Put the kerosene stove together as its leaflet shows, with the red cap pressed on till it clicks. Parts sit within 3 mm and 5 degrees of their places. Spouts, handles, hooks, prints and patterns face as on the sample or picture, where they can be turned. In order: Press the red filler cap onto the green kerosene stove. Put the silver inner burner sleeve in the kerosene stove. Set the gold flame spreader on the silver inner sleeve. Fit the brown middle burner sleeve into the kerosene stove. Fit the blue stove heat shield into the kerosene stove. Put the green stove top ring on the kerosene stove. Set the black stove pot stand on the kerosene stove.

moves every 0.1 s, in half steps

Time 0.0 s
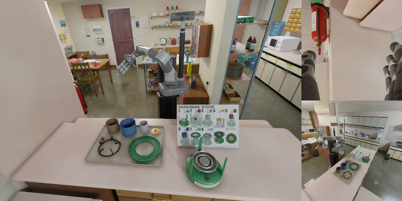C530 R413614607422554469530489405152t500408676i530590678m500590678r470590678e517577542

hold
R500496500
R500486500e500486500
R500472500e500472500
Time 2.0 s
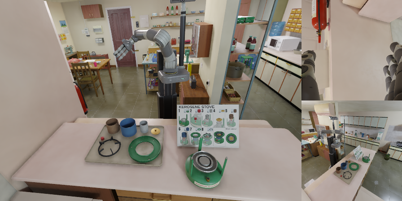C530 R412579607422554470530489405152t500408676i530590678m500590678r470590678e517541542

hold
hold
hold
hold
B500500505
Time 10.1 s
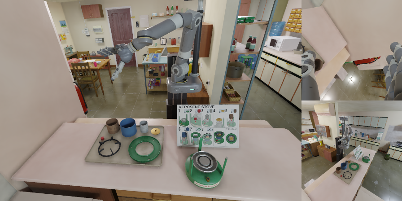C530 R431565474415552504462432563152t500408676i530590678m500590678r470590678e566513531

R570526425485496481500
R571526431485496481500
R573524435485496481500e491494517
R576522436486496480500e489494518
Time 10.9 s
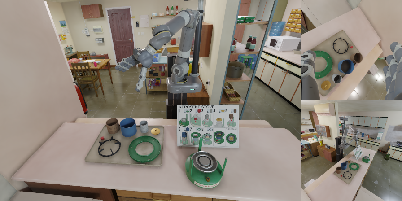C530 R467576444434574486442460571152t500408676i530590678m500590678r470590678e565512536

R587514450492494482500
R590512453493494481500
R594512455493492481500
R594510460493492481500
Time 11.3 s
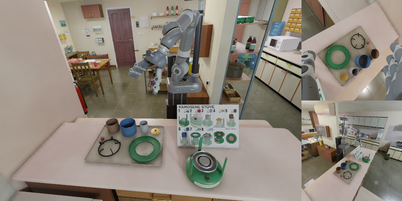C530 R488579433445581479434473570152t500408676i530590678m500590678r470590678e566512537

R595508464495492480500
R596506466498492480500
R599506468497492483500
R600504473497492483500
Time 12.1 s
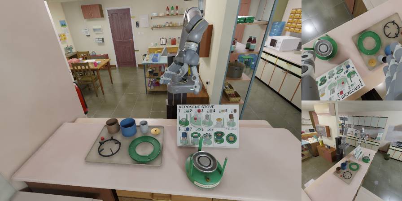C530 R533580422471591471421494561152t500408676i530590678m500590678r470590678e567512539

R583498492501492486500
R558498497501494490500
R536498498500496493500
R518500499
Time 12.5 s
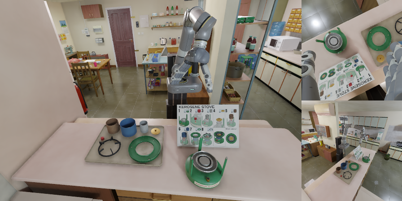C530 R545580421479593471418499558152t500408676i530590678m500590678r470590678e568512539

hold
hold
R498500501
hold
Ri500506497r500506497
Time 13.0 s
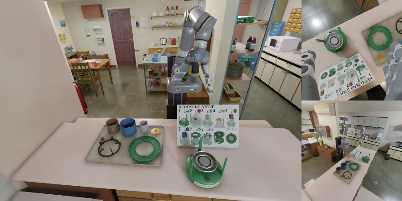C530 R545580421479593471418500558152t500408676i530590678m500590678r470590678e568512539

Ri500517492r500517492
Ri500522488r500522488
Ri500522487r500522487
Ri500517488r500517488
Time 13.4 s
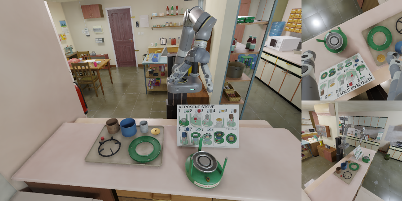C530 R545580421479593471418500558152t500407676i530611667m500590678r470611667e568512539

Ri500513489r500513489
Ri500508493r500508493
hold
R498500501500498500500t500504500m500496500
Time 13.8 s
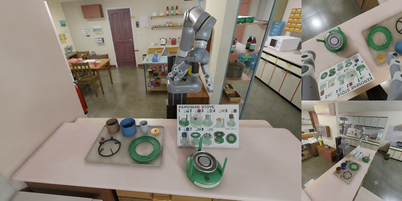C530 R545580421479593471418500558152t500407676i530624657m500590678r470624657e568512539

R490506503t500512500m500488500
R476514507502498499500
R454526513502494499500t500510499m500490499
R437538518502490499500t500508499m500490499
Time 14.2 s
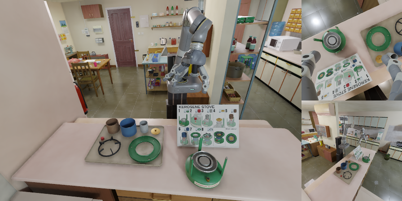C530 R540584422480594471417499555135t500419676i530625657m500577678r470625657e565511540

R422546524503488498500t500507500m500489500
R413550525505486497500t500507500m500488500
R413552525505484497500t500507500m500487500
R413554525504484500500t500507500m500488500
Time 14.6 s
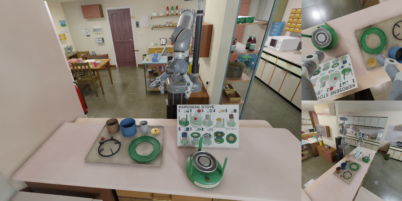C530 R521595428485595472411499546112t500427676i530625657m500563678r470625657e561511539

R413552525504484500500t500508500m500488500
R411552526506482499500t500508499m500488500
R413554525506480499500t500509500m500488500
R413554525504480500500t500509500m500488500
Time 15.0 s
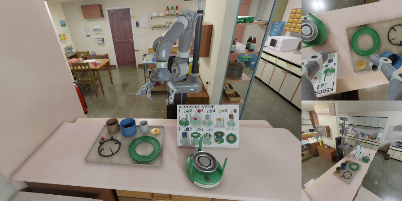C530 R502607433490596475405499532089t500436676i530625657m500549678r470625657e560513530

R411552526504480500500t500510500m500488500
R411552526507480500500t500510500m500488500
R413554525507480500500t500510500m500489500
R414552524505480501500t500510500m500495500
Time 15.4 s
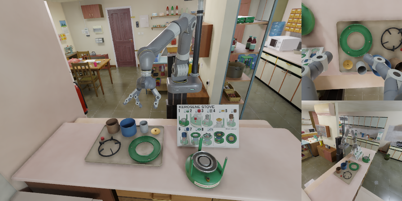C530 R482619439495598479401498517065t500447676i530625657m500535678r470625657e554518516

R411552526505478501500t500512500m500496500
R411552526507478500500t500512500
R413554525507478500500t500512500
R414552524506478503500t500503500
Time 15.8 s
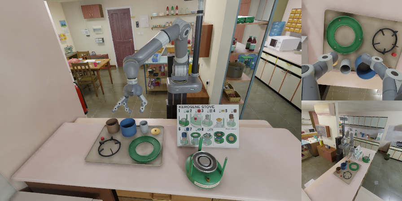C530 R462631445498599484400498499048t500459676i530625657m500531678r470625657e542525504

R414552527505480504500t500507498i500497503m500488497r500497503
R414552527505480504500t500504500i500500501m500499500r500500501
R413552525506478503500t500505500m500502501e434548466
R413552525506480503500t500502500m500501500
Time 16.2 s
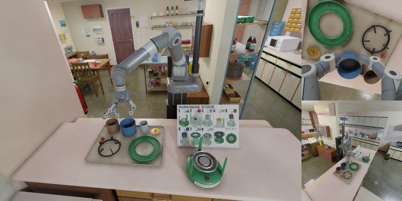C530 R443643451499599488402497482040t500465676i530625657m500528678r470625657e526535496

R414554524505480504500t500502500m500503500
R414552524505480504500i500501499m500502500r500501499
R413552525505482504500
R414552524505482504500t500501500
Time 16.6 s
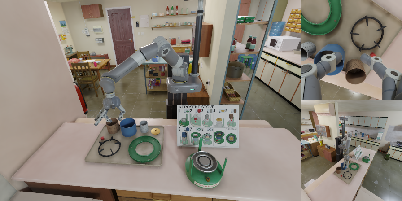C530 R423655456499600493406496467040t500466676i530623658m500530678r470623658e510548493

R414554527503482505500i500502498
R414552527503484505500r500502498
R413552525503486505500
R416552523503486505500
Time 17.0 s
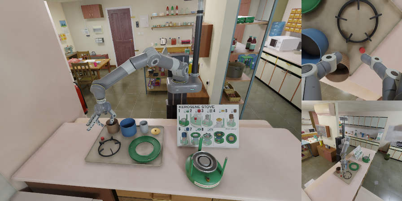C530 R404668462497600496411496455040t500467676i530623659m500530678r470623659e493563494

R424548521502488503500
R435538519500490504500
R454526513500494504500
R475514505
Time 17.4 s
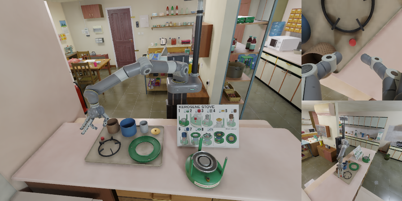C530 R390677466496600497415495448040t500467676i530623659m500530678r470623659e482578498

R489504502499498503500
hold
hold
hold
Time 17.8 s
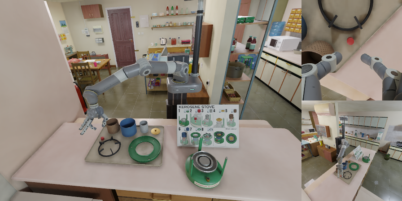C530 R388677467495600497415494447040t500467676i530623659m500530678r470623659e481579499

hold
hold
R501512497
R501530495
R501554495500502500500
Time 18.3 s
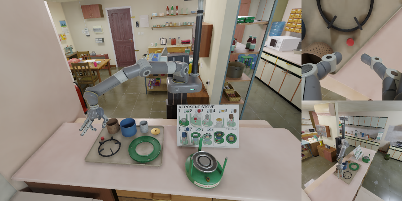C530 R388680466495600497415494447040t500467676i530623659m500530678r470623659e481581498

R501572497
R500578500
R500574500
R500558500
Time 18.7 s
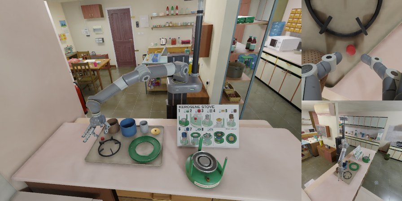C530 R388697465495600497415495448040t500467676i530623659m500530678r470623659e478591498

R500540500
R500526500
R500518500
hold
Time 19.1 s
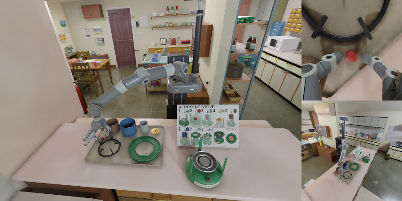C530 R388704465495600497415494448040t500467676i530623659m500530678r470623659e477596498

R500502500
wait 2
R500502500t500504500i500502498m500496500r500502498
R498504501
Rt500504500m500496500
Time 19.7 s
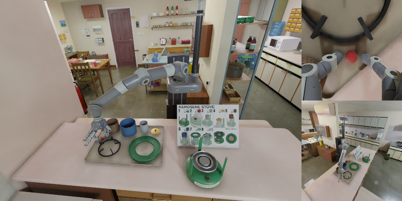C530 R388704465495600497415494448036t500469676i530622659m500528678r470622659e477596499

Rt500504500m500496500
Rt500504500m500496500
Rt500504500m500496500
Rt500504500m500496500
Rt500504500m500496500
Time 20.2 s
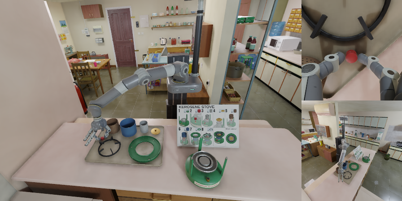C530 R388704466495600497415494448025t500474675i530622659m500522678r470622660e477596499

Rt500504500m500496500
Rm500495500
Rt500503499i500502498m500493498r500502498
Rt500509497i500498502m500485494r500498501
Rt500514495i500494505m500479491r500494505
Ri500492506r500492506
